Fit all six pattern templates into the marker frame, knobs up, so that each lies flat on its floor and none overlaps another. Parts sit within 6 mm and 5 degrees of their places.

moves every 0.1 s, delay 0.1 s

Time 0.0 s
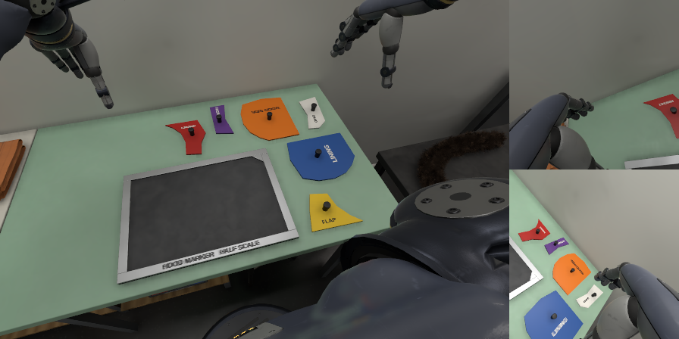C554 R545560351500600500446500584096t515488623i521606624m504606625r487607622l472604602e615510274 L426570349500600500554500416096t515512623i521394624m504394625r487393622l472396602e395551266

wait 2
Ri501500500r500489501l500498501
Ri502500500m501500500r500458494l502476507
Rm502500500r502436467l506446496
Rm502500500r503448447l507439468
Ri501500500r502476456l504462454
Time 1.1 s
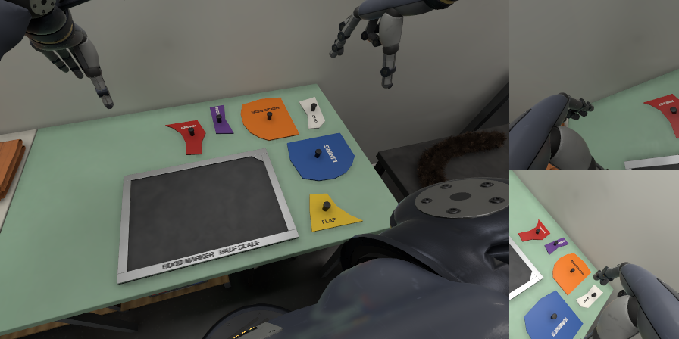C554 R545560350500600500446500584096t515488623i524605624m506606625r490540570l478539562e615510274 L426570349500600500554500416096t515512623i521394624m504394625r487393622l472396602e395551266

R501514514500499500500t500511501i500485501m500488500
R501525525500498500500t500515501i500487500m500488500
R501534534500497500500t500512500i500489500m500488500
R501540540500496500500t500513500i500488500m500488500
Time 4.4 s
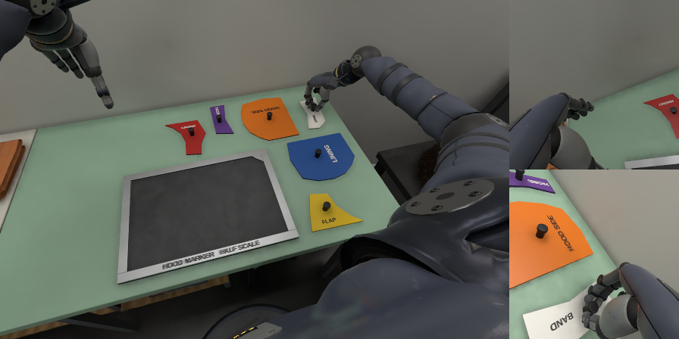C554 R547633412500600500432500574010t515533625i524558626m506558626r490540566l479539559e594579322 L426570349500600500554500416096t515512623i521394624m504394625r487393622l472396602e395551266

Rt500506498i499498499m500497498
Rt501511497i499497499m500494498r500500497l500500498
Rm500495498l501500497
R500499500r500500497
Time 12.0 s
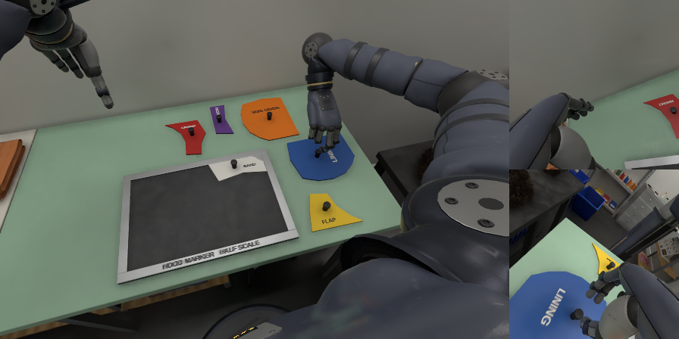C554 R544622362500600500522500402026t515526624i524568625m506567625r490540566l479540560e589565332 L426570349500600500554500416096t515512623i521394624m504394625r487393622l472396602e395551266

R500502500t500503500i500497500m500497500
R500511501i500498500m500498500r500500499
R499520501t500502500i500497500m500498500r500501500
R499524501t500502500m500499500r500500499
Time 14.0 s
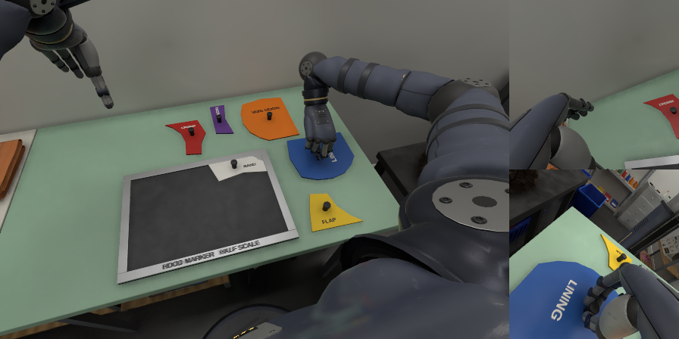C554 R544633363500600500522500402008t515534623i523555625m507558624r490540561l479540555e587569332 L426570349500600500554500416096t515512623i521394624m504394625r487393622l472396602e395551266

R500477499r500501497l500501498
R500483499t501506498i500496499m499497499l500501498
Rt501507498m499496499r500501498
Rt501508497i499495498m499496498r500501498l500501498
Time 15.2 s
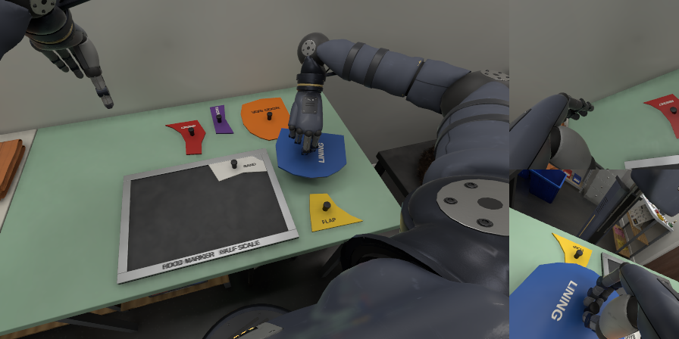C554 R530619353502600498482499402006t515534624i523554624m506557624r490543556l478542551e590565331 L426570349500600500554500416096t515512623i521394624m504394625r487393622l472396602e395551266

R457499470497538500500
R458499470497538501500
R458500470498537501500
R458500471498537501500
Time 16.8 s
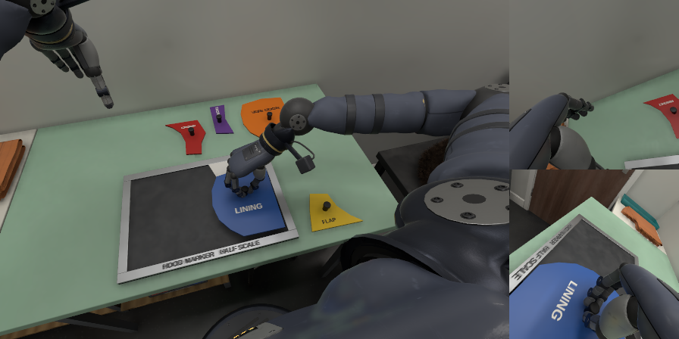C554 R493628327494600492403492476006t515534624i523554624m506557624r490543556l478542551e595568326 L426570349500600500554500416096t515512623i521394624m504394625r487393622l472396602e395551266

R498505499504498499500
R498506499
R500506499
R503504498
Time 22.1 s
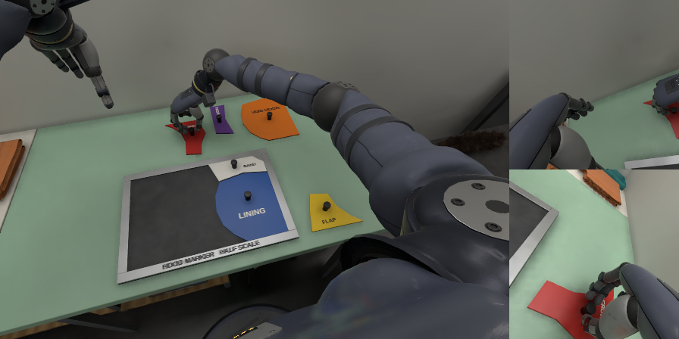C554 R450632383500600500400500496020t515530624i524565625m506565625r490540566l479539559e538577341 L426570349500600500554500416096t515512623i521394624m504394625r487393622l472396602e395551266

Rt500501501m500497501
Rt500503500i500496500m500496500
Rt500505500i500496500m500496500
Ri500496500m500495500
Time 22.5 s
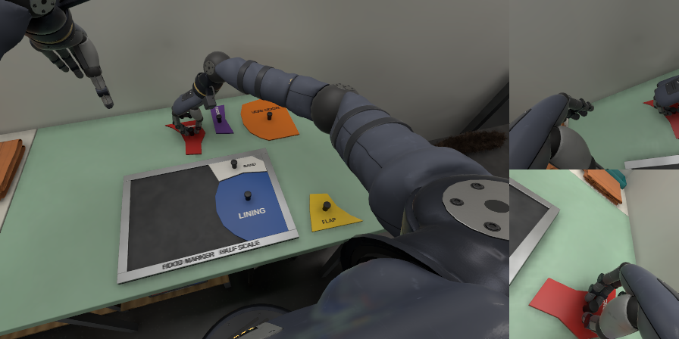C554 R450634384500600500400500496012t515533624i524561625m506560625r490540566l478539560e537578341 L426570349500600500554500416096t515512623i521394624m504394625r487393622l472396602e395551266

Rt500499500i500501500m500496500
Rt500503499i500499500m500499500
Rt501508497i499497499m500499498r500500498l501500498
Rt501510497i499496499m500498498r500500497
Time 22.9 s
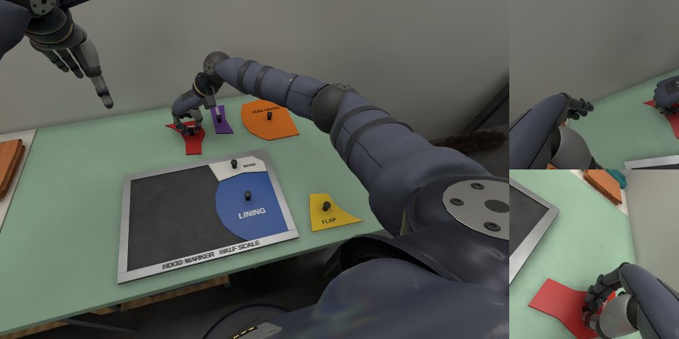C554 R450633384500600500400500496009t515534625i524559625m506557626r490540566l478539560e537578341 L426570349500600500554500416096t515512623i521394624m504394625r487393622l472396602e395551266

R500499500t500507498m500498499l501500497
R500495500t500507498m500497499r500500497l501500497
R500490500r500500497
R500483500i499496498r500500497l500500498
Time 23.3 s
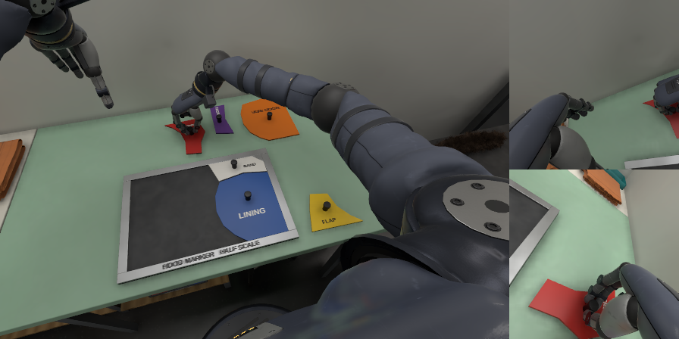C554 R450632384500600500400500496007t515536624i524559625m506558625r490540563l479539556e538578341 L426570349500600500554500416096t515512623i521394624m504394625r487393622l472396602e395551266

R500478500r500500497l500500498
R500483500t501507498l500500498
Rt501508498i499495499m500496498r500501497l500501498
Rt501509497l500501498
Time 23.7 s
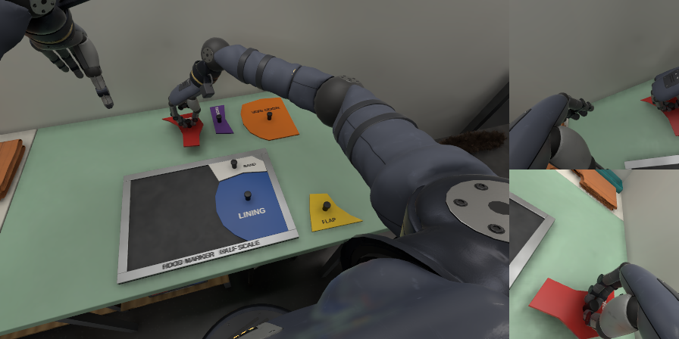C554 R450625384500600500400500496007t515537624i523559625m506558625r490540559l479539554e539575343 L426570349500600500554500416096t515512623i521394624m504394625r487393622l472396602e395551266

Rt501509497i499494498m500495498
R501499498r499501498l500501499
R503491489l500501499e512495502
R506484478e523493502
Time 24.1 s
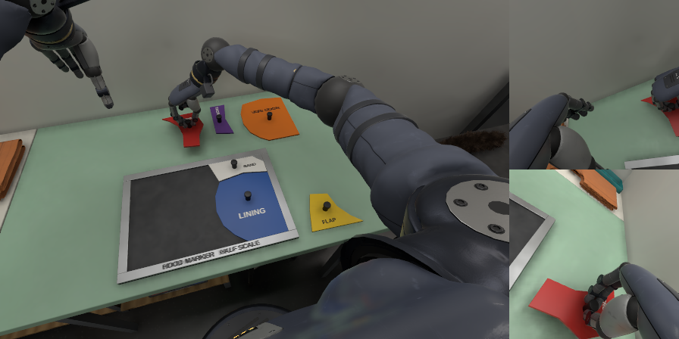C554 R450625383500600500400500496006t515537624i523558625m506557625r490541557l478541552e539575342 L426570349500600500554500416096t515512623i521394624m504394625r487393622l472396602e395551266

R510486467500499501500r500502499l500501499e532496500
R512493458e534500498
R513498453499500501500e534502496
R513500451499500502500e532501495
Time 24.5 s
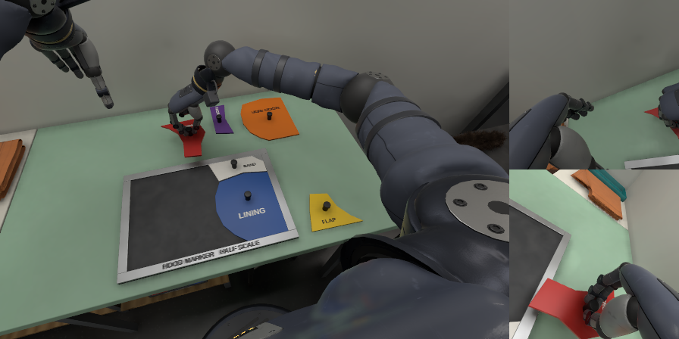C554 R454620368499600500400499495006t515537624i524558625m506557625r490543556l478542551e551573343 L426570349500600500554500416096t515512623i521394624m504394625r487393622l472396602e395551266

R514500450
R514500450499499501500
R513499453
R511500459499499501500
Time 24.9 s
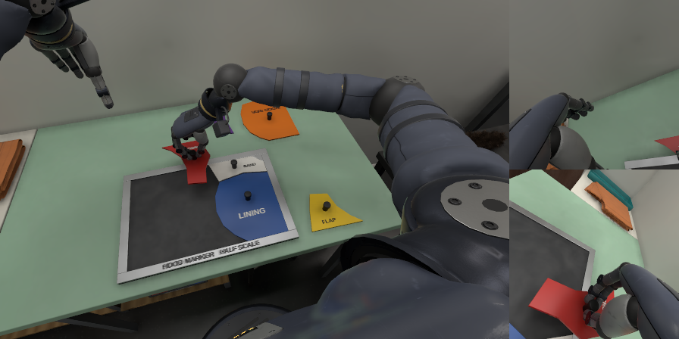C554 R460621347497600500400497495006t515537624i524558625m506557625r490543556l478542551e563574341 L426570349500600500554500416096t515512623i521394624m504394625r487393622l472396602e395551266

R508504468
R506510477
R504518488500500500500
R501523496
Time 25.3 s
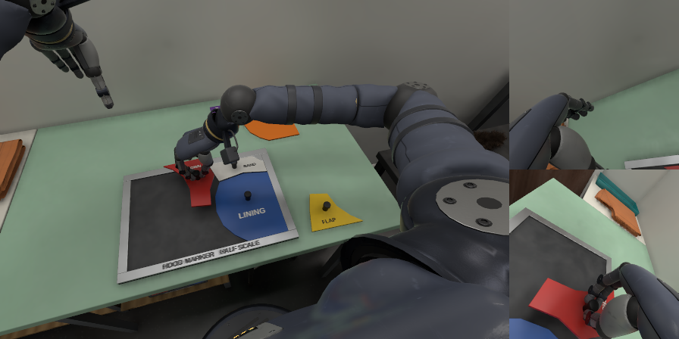C554 R464623334496600499400496494006t515537624i524558625m506557625r490543556l478542551e569575338 L426570349500600500554500416096t515512623i521394624m504394625r487393622l472396602e395551266

R500516500
R500506500
hold
hold
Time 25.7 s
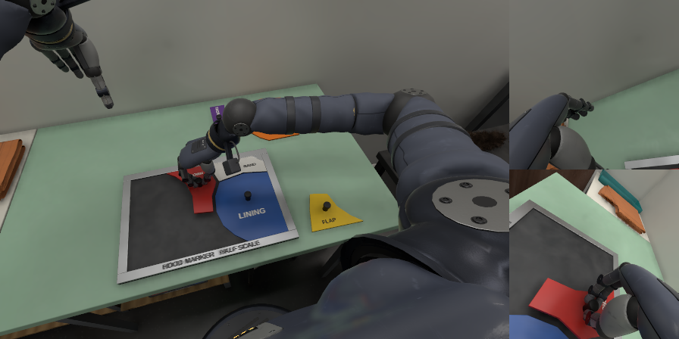C554 R464629334496600499400496494006t515537624i524558625m506557625r490543556l478542551e569578337 L426570349500600500554500416096t515512623i521394624m504394625r487393622l472396602e395551266

R499502500502501501500
R499505501503502501500
R499507500
R500506500
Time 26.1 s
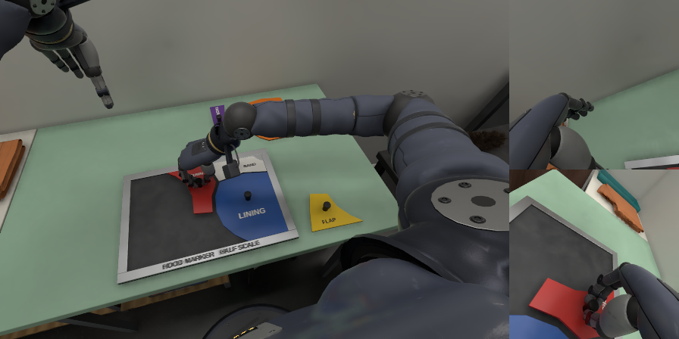C554 R464631334495600502400495496006t515537624i524558625m506557625r490543556l478542551e570578337 L426570349500600500554500416096t515512623i521394624m504394625r487393622l472396602e395551266

R502504502
R503501504
R503500504
R503499505
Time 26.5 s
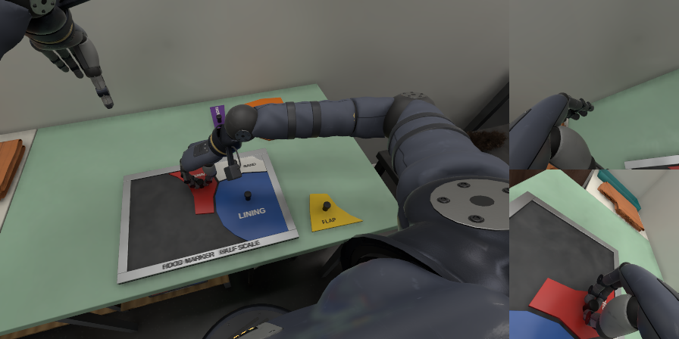C554 R465632335495600502400495496006t515537624i524558625m506557625r490543556l478542551e570579337 L426570349500600500554500416096t515512623i521394624m504394625r487393622l472396602e395551266

R503499504
R502499503
R501500501
hold
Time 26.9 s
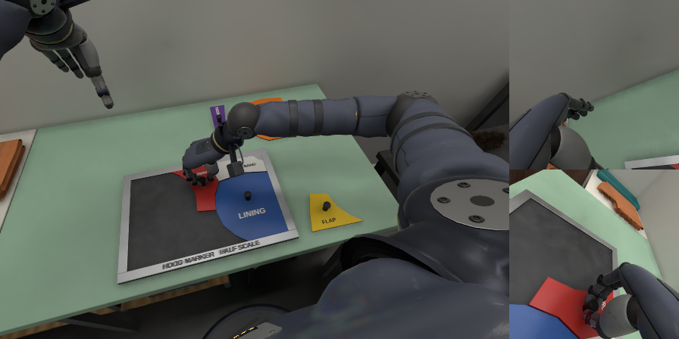C554 R466632337495600502400495496006t515537624i524559625m506557625r490543556l478542551e571578336 L426570349500600500554500416096t515512623i521394624m504394625r487393622l472396602e395551266

hold
R500501501t501506498i499496499m499496498
R500501500t500502499i500499499m500499499
Rt500499500i500501500m500501500
Rt500498500i500502500m501503500
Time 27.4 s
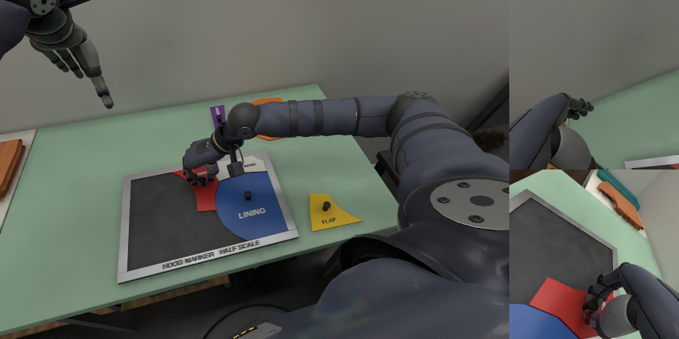C554 R466632337495600502400495496006t515537624i524559625m506557625r490543556l478542551e571579337 L426570349500600500554500416096t515512623i521394624m504394625r487393622l472396602e395551266

Rt500497500i500503500m500503500
Ri500502500
hold
Rt500499500i500499500m500502500r500499502l500499501
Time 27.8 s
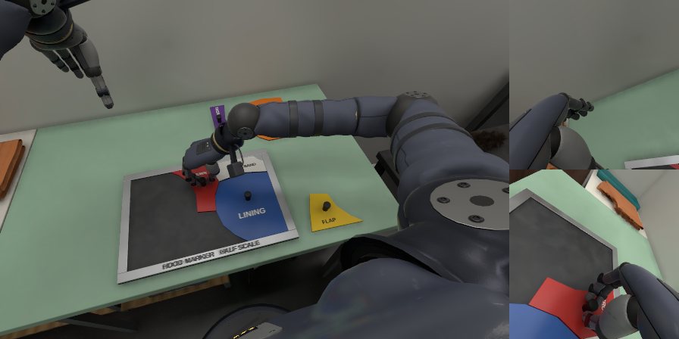C554 R466632337495600502400495496013t515534624i524562625m506560625r490543556l478542551e571579336 L426570349500600500554500416096t515512623i521394624m504394625r487393622l472396602e395551266

Rt500499500i500499500r500498506l501498505
Rt500498500i499500500r500499504l500499504
Ri500501500r500499503l500499503
Rt500494500i500505500m500505500r500500502l500500502
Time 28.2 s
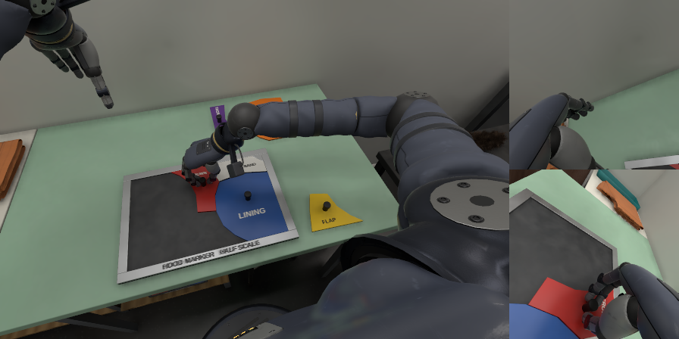C554 R466632337495600502400495496015t515532624i523562625m506562625r490542560l478540555e571579336 L426570349500600500554500416096t515512623i521394624m504394625r487393622l472396602e395551266

R500494499500500499500t500495501m500505501
R500488499r500500502l501500502
R499481500499500498500i500502500r500500502
R502478500498500497500t500499500r500500502l500500502e498487505
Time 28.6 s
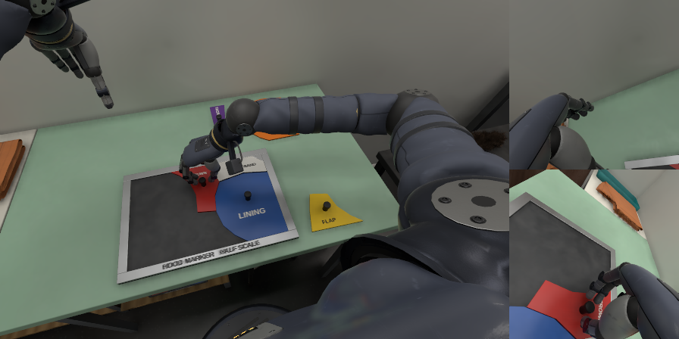C554 R466629337496600502400496496025t515527624i524566625m506567626r490541563l478540557e571578337 L426570349500600500554500416096t515512623i521394624m504394625r487393622l472396602e395551266

R511479498499497497500r500500502l500500502
R523484495499493498500
R536491492499488499500r500499501
R545497490500485499500r500499501l501499501
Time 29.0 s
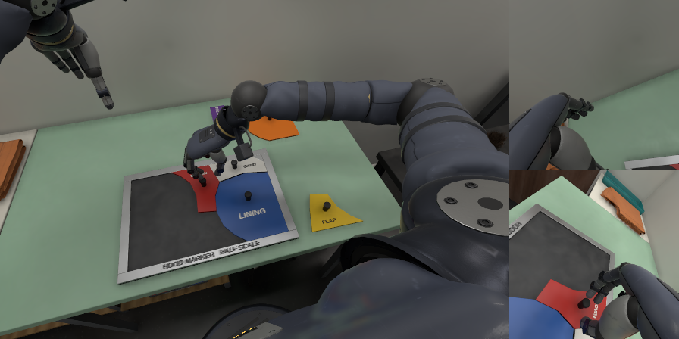C554 R471622336499600500400499491026t515526624i524567625m506567626r490541565l478540559e574573337 L426570349500600500554500416096t515512623i521394624m504394625r487393622l472396602e395551266

R551501488500483500500
R553502487500482500500
R554501488500482500500
R555501488499482499500
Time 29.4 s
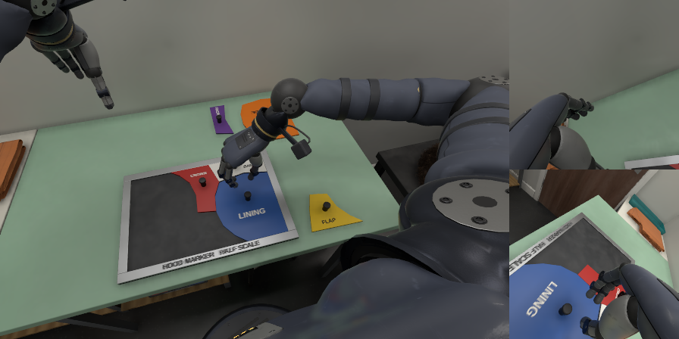C554 R494621330499600501407500465026t515526624i524567625m506567626r490540566l479539560e591566330 L426570349500600500554500416096t515512623i521394624m504394625r487393622l472396602e395551266

R555502487499482499500
R554502487500482500500
R555501488500482500500
R554501488499482499500
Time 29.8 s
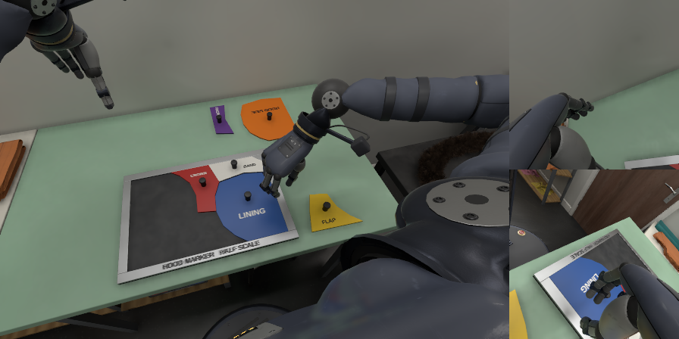C554 R517622325499600501419500441026t515526624i524567625m506567626r490540566l479539560e606557318 L426570349500600500554500416096t515512623i521394624m504394625r487393622l472396602e395551266

R550502488499483499500
R545502490500485499500
R535501492500489499500
R525501495499492499500
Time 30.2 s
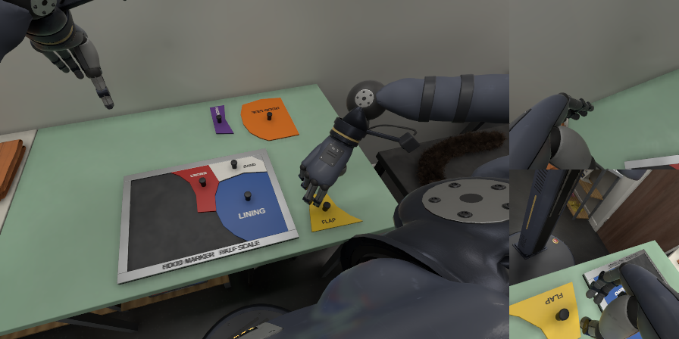C554 R536622321499600501433500426026t515526624i524567625m506567626r490540566l479539560e614546307 L426570349500600500554500416096t515512623i521394624m504394625r487393622l472396602e395551266

R513501497499495499500
hold
R500500500500500500500
hold
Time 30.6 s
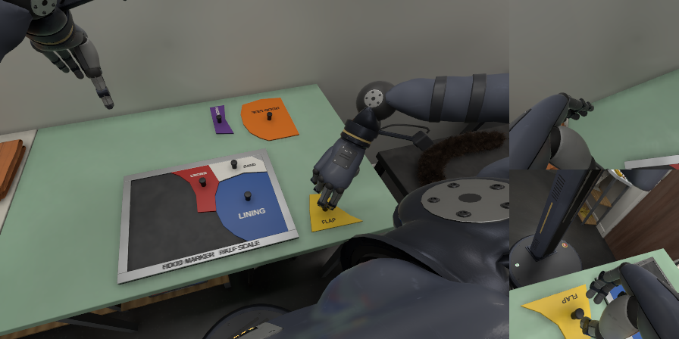C554 R543622319500600500439500421026t515526624i524567625m506567626r490540566l479539560e616543304 L426570349500600500554500416096t515512623i521394624m504394625r487393622l472396602e395551266

hold
R500511500t500503500i500497500m500497500
R500522501t500504499i500499500m500497499
R500524501t500502500i500498500m500498500
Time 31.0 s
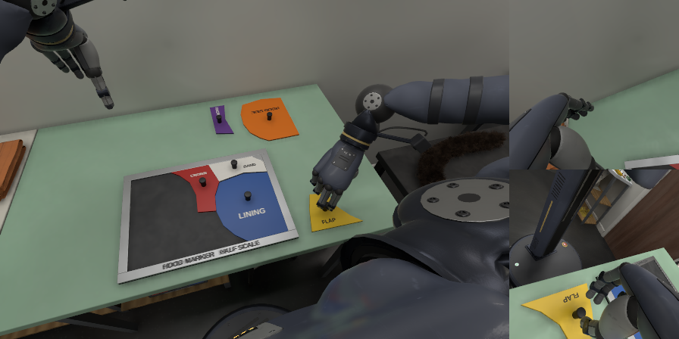C554 R543626320500600500439500421023t515528624i524566625m506566626r490540566l479539560e616544305 L426570349500600500554500416096t515512623i521394624m504394625r487393622l472396602e395551266

R500521500t500503499m500498499
R500515499t501506499i499497500m500497499r500500498l500501498
R500508499t500503500i500496500m500495500r500500501l500501500
R500504500t500502501i500496500r500500501l500500501
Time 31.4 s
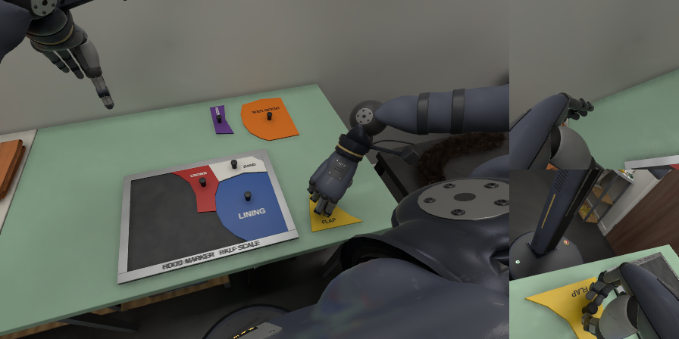C554 R543633320500600500439500421016t516532623i523564625m506563624r490540565l479539559e614547307 L426570349500600500554500416096t515512623i521394624m504394625r487393622l472396602e395551266

Rt499501501i500496500m500496501
Rt500503500i500496500m500495500
Rt500504500i500496500m500495500
Rt499500500i500496500m500499500
